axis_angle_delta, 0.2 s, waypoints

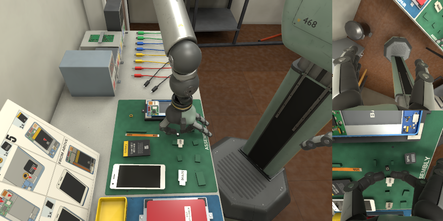R 460 -141 17, -1 0 -100, -87 49 1, 11, tips 0 -16 129, 23 103 129, 0 13 130, -23 103 129. L 367 223 255, 0 0 -100, 0 -100 0, 126, tips 0 76 145, 23 -74 147, 0 -74 147, -23 -74 147. Base. Camera 744 167 625, -38 -52 -76, -82 56 3

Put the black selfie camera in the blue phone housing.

right position: 0.0 0.0 -1.3; rotation: 0.05 -0.40 0.91 1.1; gripper: 1.2; thumb: 0.0 0.0 0.0; index: 0.0 0.0 0.0; middle: 0.0 0.0 0.0; ring: 0.0 0.1 0.0
left position: 0.0 0.0 0.0; rotation: 0.50 0.87 -0.02 0.1
base: 0.0 0.0 0.0
